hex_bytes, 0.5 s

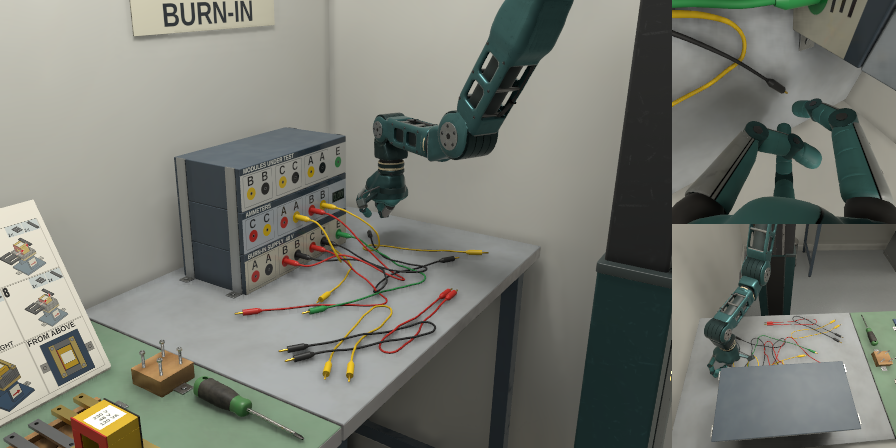R 95 529 1549, -18 81 56, -25 -59 77, 29, tips 0 30 106, 17 10 153, -17 10 153. Base. Camera 1441, 0 34 94, 100 1 0

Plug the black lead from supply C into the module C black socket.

8897C994C80079488BCCF800800800800800800800800800800800800
